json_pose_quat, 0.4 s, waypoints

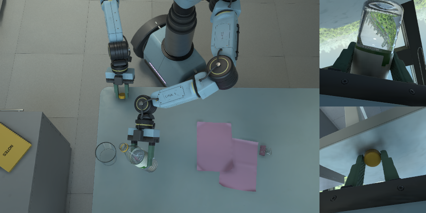R 513 246 18, 27 45 -85, -77 64 9, 30. L 612 548 108, 60 74 -30, -57 66 50, 60. Camera 728 766 1244, -24 -29 -93, -82 57 3
{"right": {"position": [0.513, 0.246, 0.018], "rotation": [0.227, -0.397, 0.876, 0.155], "gripper": 0.030}, "left": {"position": [0.612, 0.548, 0.108], "rotation": [0.443, -0.139, 0.796, 0.390], "gripper": 0.060}}

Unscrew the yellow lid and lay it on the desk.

{"right": {"position": [0.513, 0.246, 0.015], "rotation": [0.226, -0.397, 0.876, 0.154], "gripper": 0.028}, "left": {"position": [0.612, 0.548, 0.109], "rotation": [0.442, -0.137, 0.796, 0.391], "gripper": 0.059}}
